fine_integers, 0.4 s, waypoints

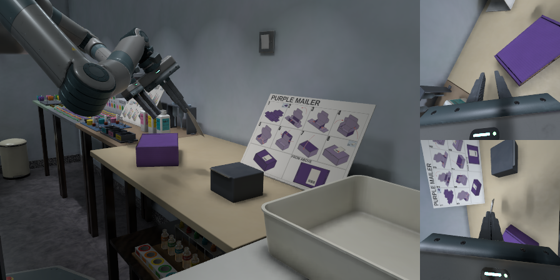R 599 -181 233, 60 1 -80, -80 0 -60, 0. L 572 235 155, 60 -22 -77, -62 -73 -28, 28. Base. Camera 312 -1297 386, 31 92 -22, 95 -32 0
59915,-18064,23294,-18489,18437,-6171,29,57197,23484,15466,-26902,11388,-10546,2822,0,0,0

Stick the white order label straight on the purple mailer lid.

57103,-4449,20809,-17033,19263,-7458,0,58385,19234,14031,-24977,17646,-6441,2822,-9,-3,1
